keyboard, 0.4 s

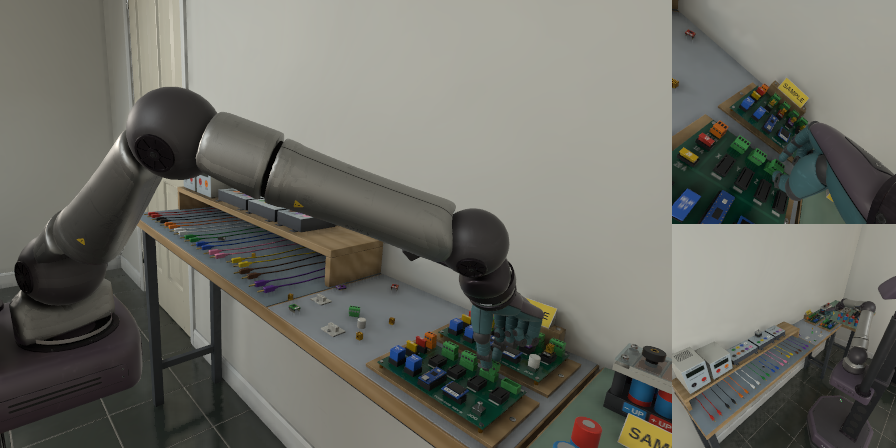R 248 323 535, 7 100 2, 73 -7 68, 6, tips 15 32 124, 15 63 126, 6 43 74, -10 40 66, -21 39 59. Base. Camera 375, 1 24 97, 100 -6 0

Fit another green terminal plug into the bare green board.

> d3 r4 w2 e2 j2 x6 thumb 0 7 1 index 2 -12 0
